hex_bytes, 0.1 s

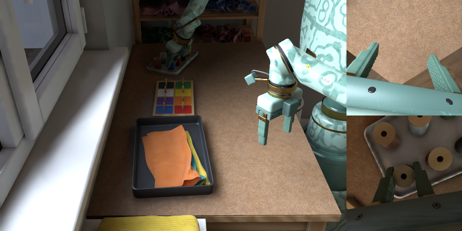R -28 677 1442, -34 90 27, 63 0 77, 29. L 248 588 811, 1 100 0, 82 -1 57, 80. Base. Camera 715, -1 54 84, 100 3 0

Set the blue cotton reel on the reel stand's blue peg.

82480B7B8800800800C6D80080080080080080045F800800800
